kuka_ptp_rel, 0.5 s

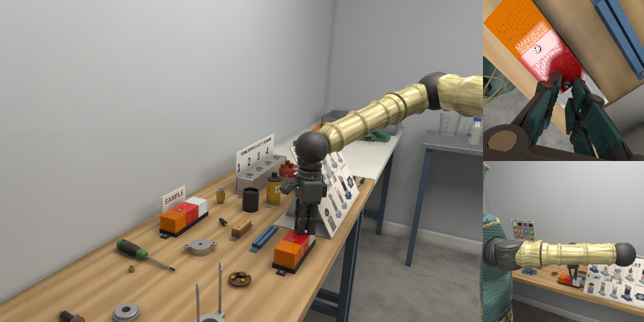R joints 87 65 74 124 78 75 25, 576 -294 937, 0 0 -100, 58 -82 0, 17. Torso joints 773. Camera 284 647 1435, 45 -84 -31, -88 -48 3

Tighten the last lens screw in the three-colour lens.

PTP_REL {A1 1.31, A2 -0.41, A3 -1.27, A4 -1.55, A5 0.87, A6 -0.64, A7 -54.08}
